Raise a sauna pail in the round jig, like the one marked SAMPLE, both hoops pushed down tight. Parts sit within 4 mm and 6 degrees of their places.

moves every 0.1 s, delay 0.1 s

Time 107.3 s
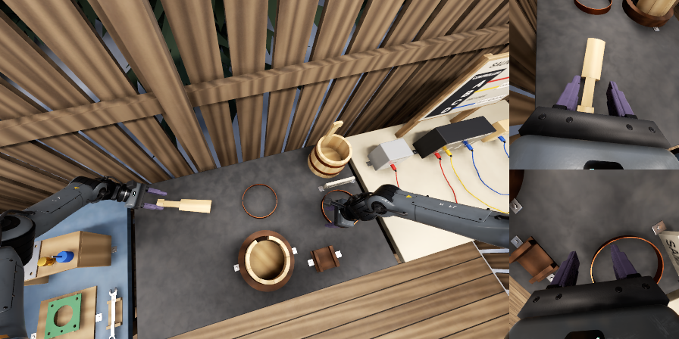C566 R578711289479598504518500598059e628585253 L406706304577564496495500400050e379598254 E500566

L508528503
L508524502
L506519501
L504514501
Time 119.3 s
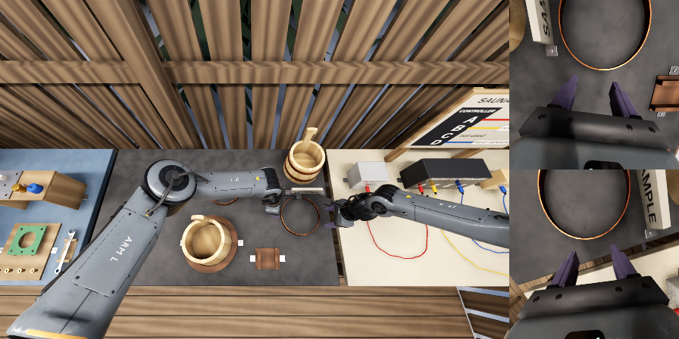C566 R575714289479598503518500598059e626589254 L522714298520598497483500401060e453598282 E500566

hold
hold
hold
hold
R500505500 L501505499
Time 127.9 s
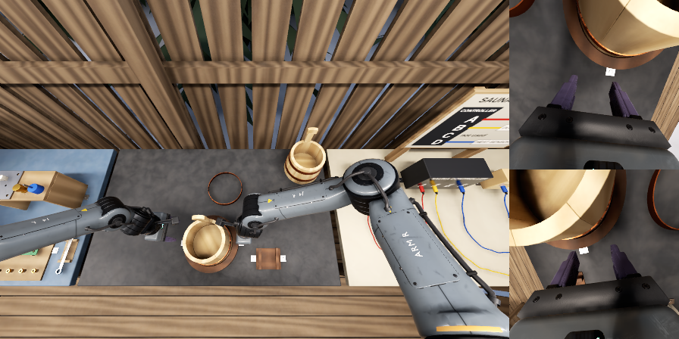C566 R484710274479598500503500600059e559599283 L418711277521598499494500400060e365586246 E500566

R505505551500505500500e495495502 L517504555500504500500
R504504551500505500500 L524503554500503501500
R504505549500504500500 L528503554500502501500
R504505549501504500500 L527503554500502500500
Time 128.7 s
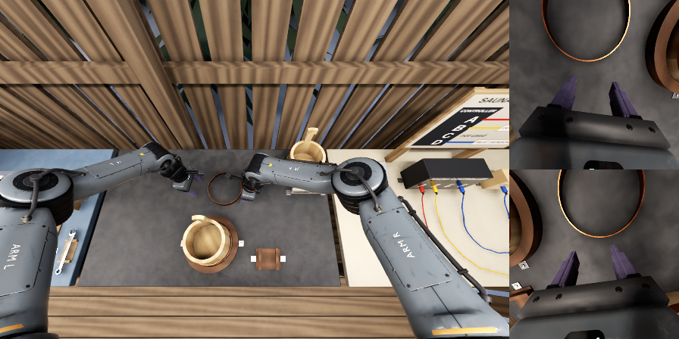C566 R488714316480598502515501599059e551599283 L435714323521598496484499401060e399594275 E500566

R500501506 L503501508
R500501503 L501501503
hold
hold
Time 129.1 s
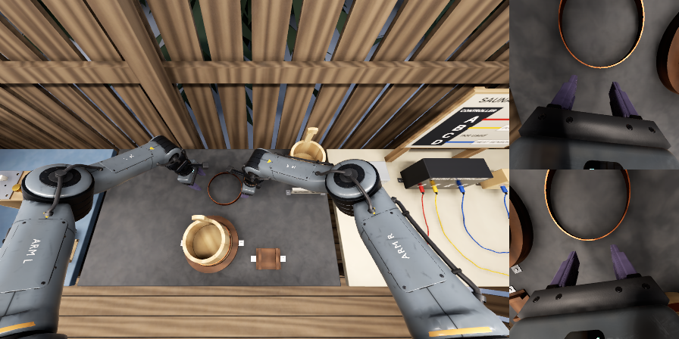C566 R488714320480598503517500599059e549599283 L437714328521598496483500401060e404595278 E500566

L500500500
hold
R500501500 L500501500
R500505500 L501505500
R499510500 L502510500
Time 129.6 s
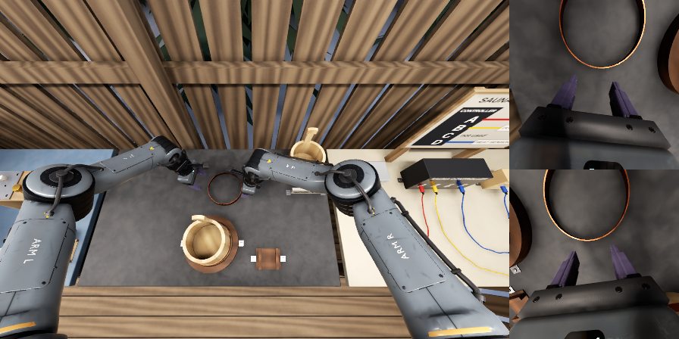C566 R488714320480598504517500599059e549600282 L437714329521598497483500401060e404595278 E500566

R499516500 L504516500
R498520501 L505520500
R497520501 L506521500
R495518501 L507518500500501501500
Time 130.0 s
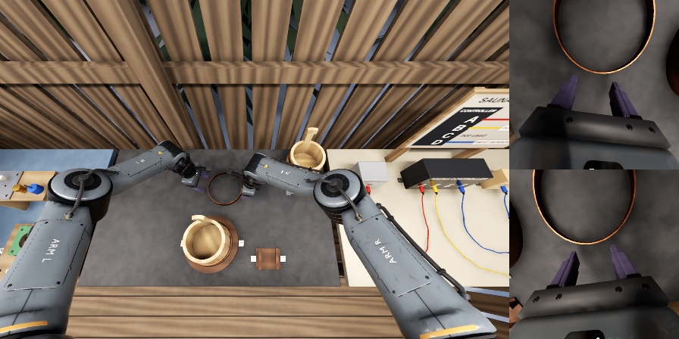C566 R487722320480598503517500599059e544605279 L439722328521598496483500401060e409600278 E500566

R494512502 L507512499
R493506502 L507506499500500500500
R493502502 L505502500
R493500501500500501500 L506501499
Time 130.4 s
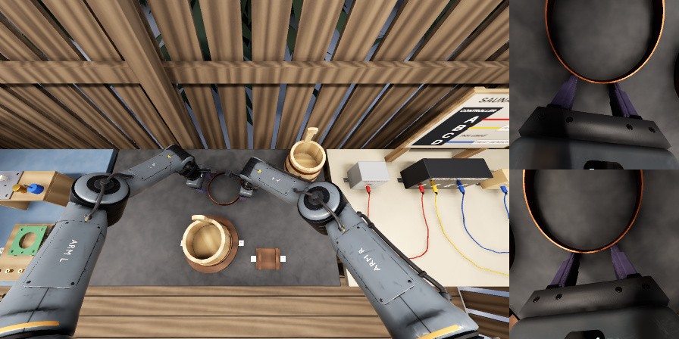C566 R485727321480598503517500598060e537610275 L442726328520598496483500402060e416605277 E500566

R493500501 L508500498
R492500500 L509500498
L510500498
R492499500
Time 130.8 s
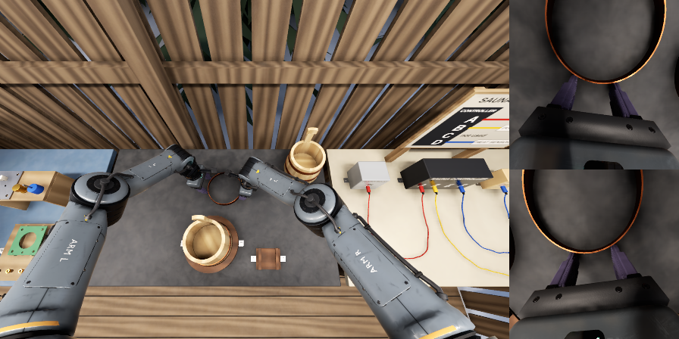C566 R485727321481598503517501599060e535610273 L442726328518598497483500401060e416605277 E500566

R492497500 L510498498
R492494500 L510494498
R491485501 L510486499
R491476501 L509478498
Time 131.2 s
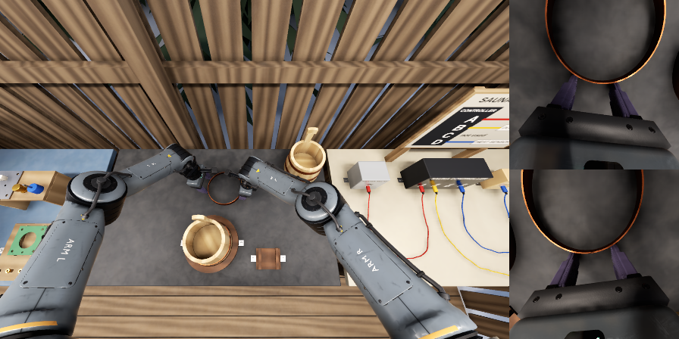C566 R485725321481598503517501599060e535610274 L442725328518598497483500401060e415604278 E500566

R491465499 L509467496499500497500
R490455496500499502500 L508457493499499497500
R489447494 L507449489
R489443490500498503500 L506444486499499497500
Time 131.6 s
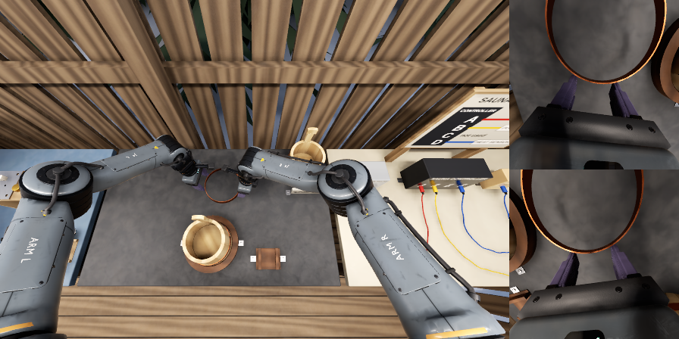C566 R484709320482598503516500599060e545599282 L442709326518598497484500401060e404593278 E500566

R489439488 L507441483499498497500
R489438487500498503500 L507440482499498497500
R488438487500497503500 L506439482499498497500
R488439486500497503500 L506440481499498497500
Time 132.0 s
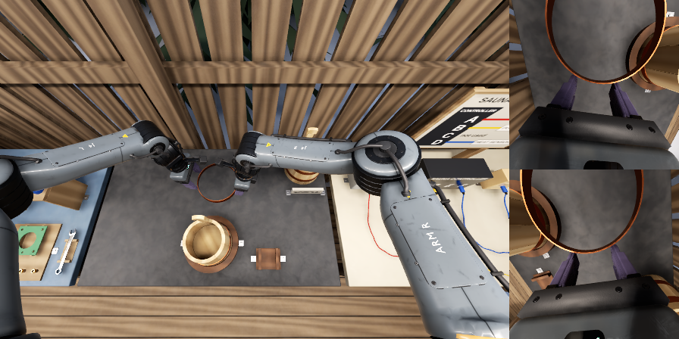C566 R483684314482598502513500599060e556582288 L440684319518598497488500401060e389577274 E500566

R487442483500497504500 L505444478500498497500
R486448479500497504500 L504450474499498497500
R484460469500497503500 L502462464499497497500
R482473460500497503500 L500475454500497496500
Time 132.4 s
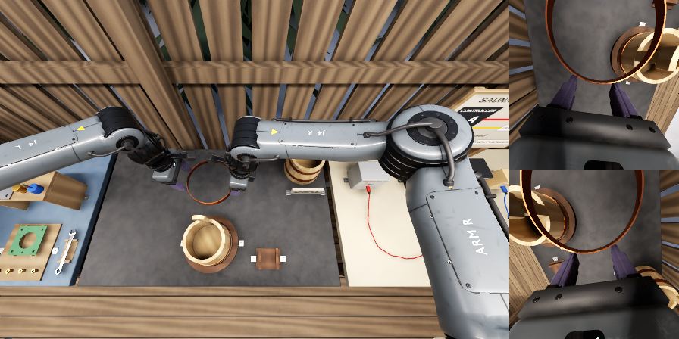C566 R482661306482598502508500600060e561568289 L439661309517598498492500400060e378566265 E500566

R480485450499496504500 L498487444499497496500e471497464
R479494447499496504500 L497496441499496497500
R480503449500496504500 L498505443500496497500
R482511453500497504500 L500513449
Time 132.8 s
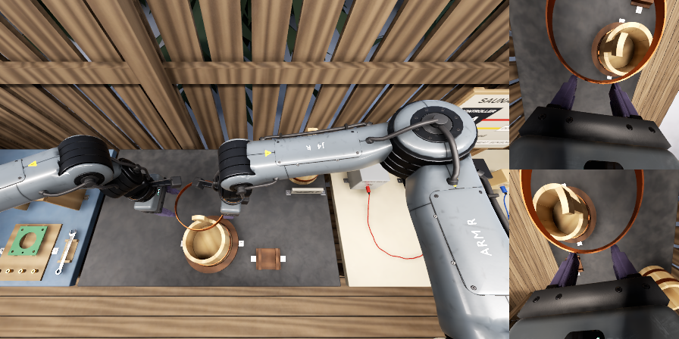C566 R477658285482598500502500600060e560566289 L434657285517598499498500400060e365564250 E500566

R485521462 L504523460499499496500
R487529472500499504500 L506532471499499497500
R489533479 L507535479
R490533483 L508535484e501513501
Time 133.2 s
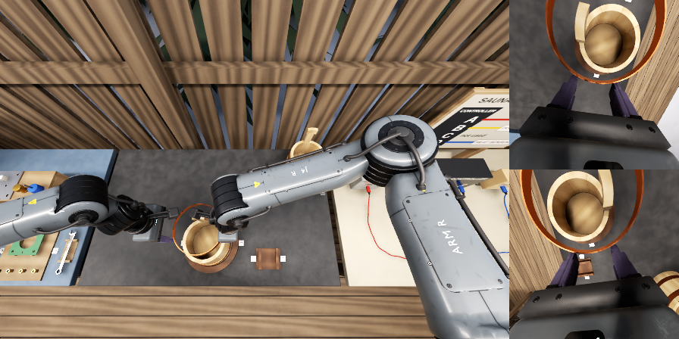C566 R475669270482598499500501600060e554573289 L432669270517599499500499400060e360570240 E500566

R490529487 L508531488e502511503
R490523491 L508524491e501511501
R491515494 L508516494e501508501
R491507496 L508509497e501505501
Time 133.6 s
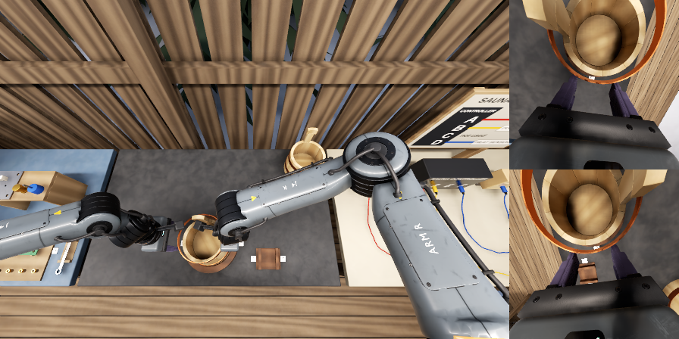C566 R475682265482598499499501600060e551583288 L432682265517598499500499400060e360575240 E500566

R491502498 L509504499e499503500
Le499501500
hold
R490498500
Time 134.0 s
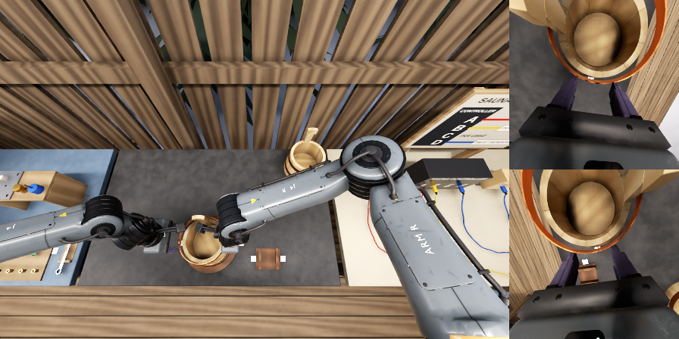C566 R475684264482598499500501600060e551585287 L432684264517598499500499400060e361577241 E500566

hold
hold
R490497500 L508500501
R490500500 L508502501
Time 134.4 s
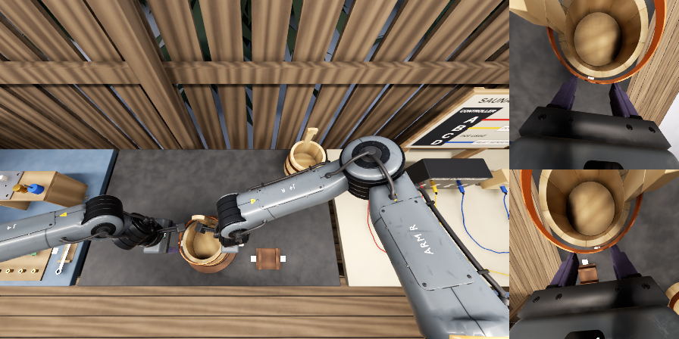C566 R475685265482598499500501600060e551585287 L432684264517598499500499400060e361577241 E500566

R490506500 L508507500
R490511500 L508513500
R490515499 L508517500
R491516499 L508518500
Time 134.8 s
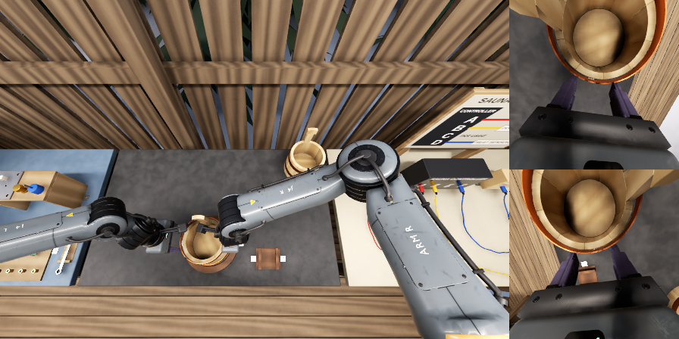C566 R475689265482598499499501600060e550587287 L432689264517598499500499400060e361579242 E500566

R491513499 L508515500
R491510499e496505498 L508511500
R491506500e496502499 L508507500
R490503500e499504499 L508504501
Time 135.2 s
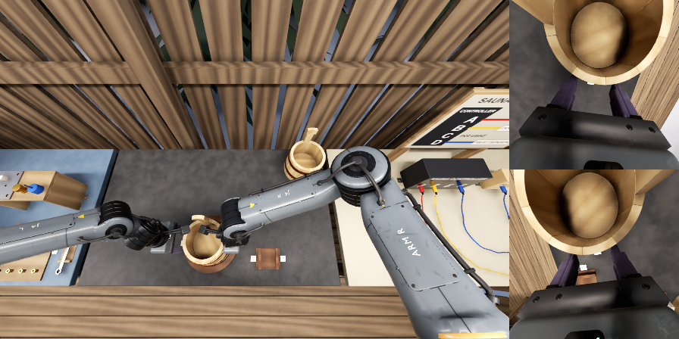C566 R475696264482598499500501600060e549591285 L432696264518598499500499400060e363582244 E500566

R491501500 L507502501e501501502
R492500500 L506501501e501499502
R495500500 L504501501
R498499500 L501500501
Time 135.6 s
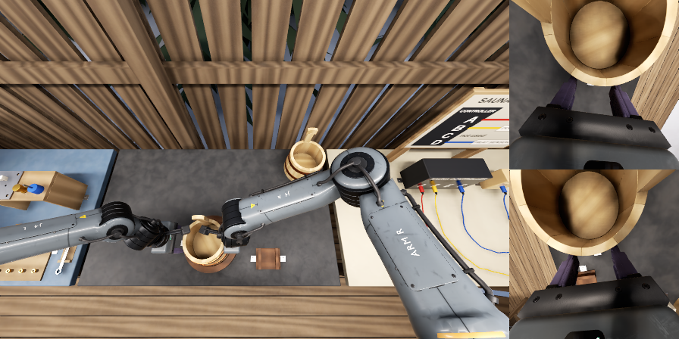C566 R475697265481598499499501600060e549592285 L432697264518598499500499400061e363582244 E500566

R501499500 L497500501
R504499500 L494500501
R505500500 L494500500
R505499500 L496499499
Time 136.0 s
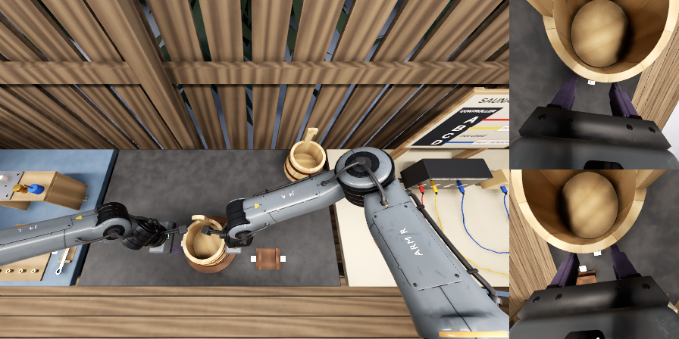C566 R476697264479598499500501600059e552592285 L430697264520598499500499400060e362582242 E500566

R506495500 L495495499
R508491499500500500534 L492491499500500500534
R516485496 L484485496
R526480492 L474480492
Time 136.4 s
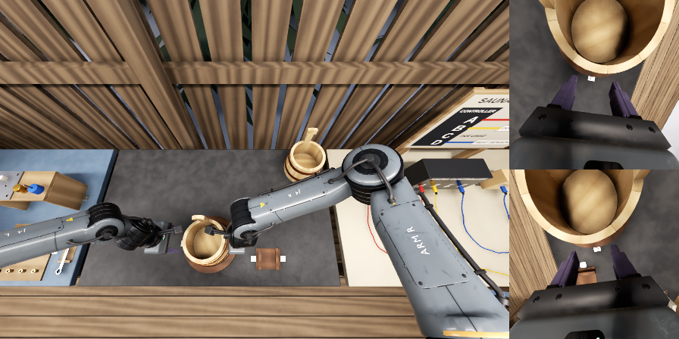C566 R479694264479598499500500600059e555590286 L427694264520598499500499400060e360580239 E500566

R536478486 L464478486
R543478481 L458478482
R542480480 L458480480
R537483482 L462483481500500500500
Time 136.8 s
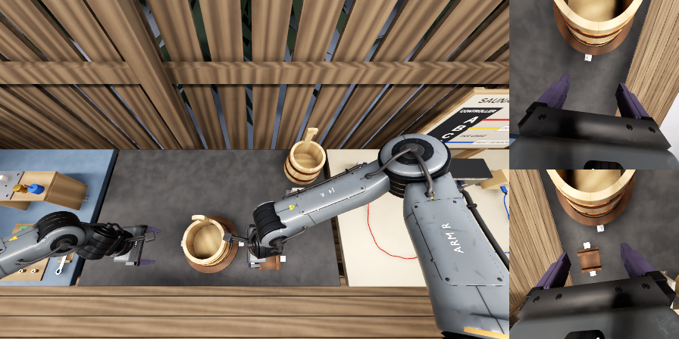C566 R496684257479598500500500600093e569584287 L410684257520598499500499400092e353574218 E500566

R527489487 L473488487
R516494492 L484494492
R508497497 L492497497
R503499499 L496498499
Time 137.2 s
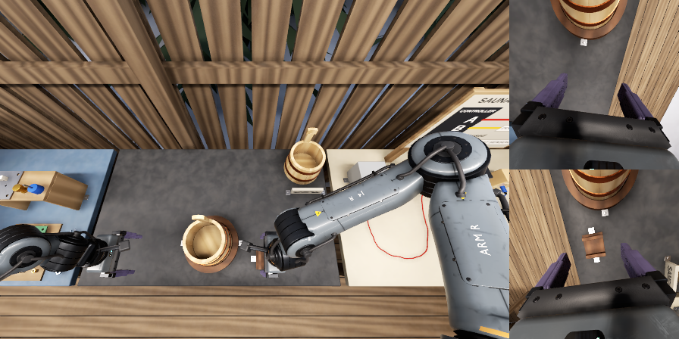C566 R506679252479598500500500600093e580580286 L400679252520598500500500400094e352571201 E500566

hold
R501500500 L500500500
hold
hold
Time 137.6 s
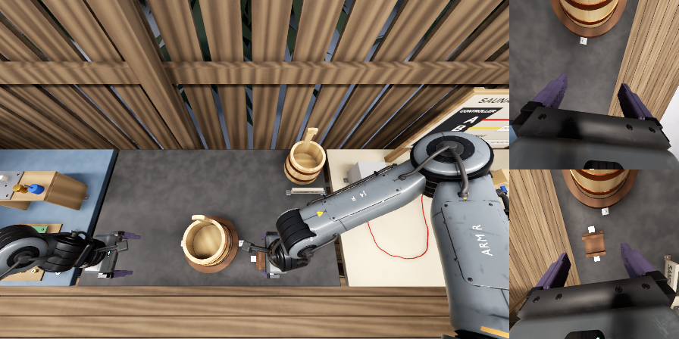C566 R507679252479598500500500600093e581580286 L399679252520598500500500400094e352571200 E500566

hold
hold
hold
hold
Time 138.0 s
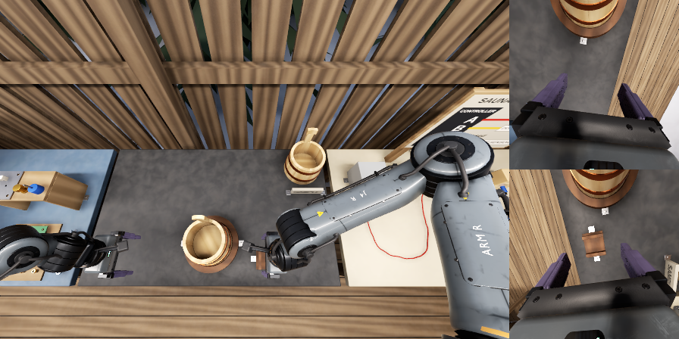C566 R507679252479598499500501600093e581580286 L399679252520598499500499400094e352571200 E500566

hold
hold
hold
hold
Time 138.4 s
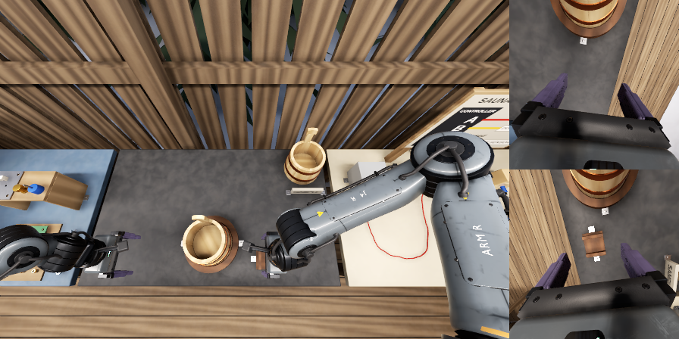C566 R507679252479598499500501600093e581580286 L399679252520598499500499400094e352571200 E500566

done
